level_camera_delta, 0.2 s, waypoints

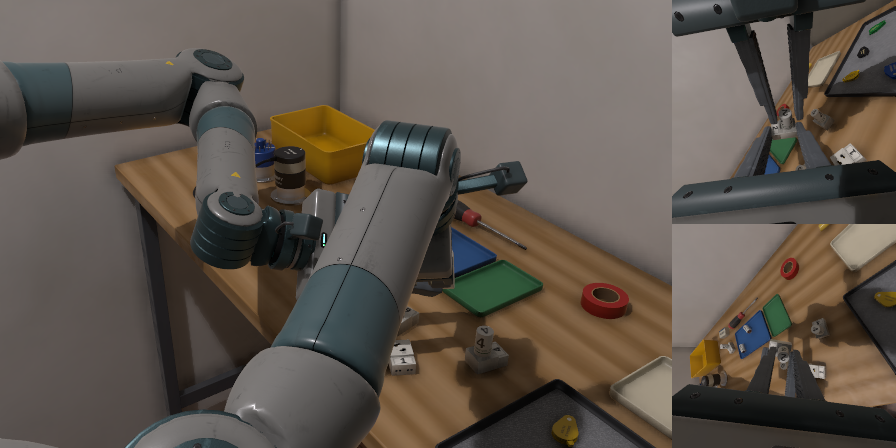R 126 453 714, 23 77 60, -2 62 -79, 29. L 119 477 744, 92 32 21, -4 63 -78, 44. Camera 1392, 0 49 87, 100 -1 0

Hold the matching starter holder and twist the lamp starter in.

R498494496 L500500501500500500490
